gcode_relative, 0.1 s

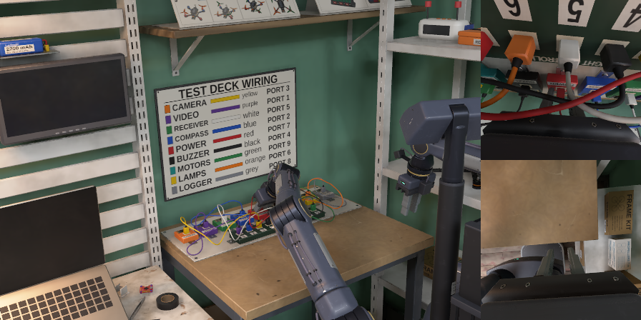R 288 -236 130, 21 0 -98, 0 -100 0, 27. L 745 -10 41, 69 0 -73, 0 100 0, 26. Base. Camera -767 988 821, 81 -49 -32, -53 -84 -5

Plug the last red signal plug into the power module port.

T2 G91 G1 X-6.5 Y0.4 Z9.6
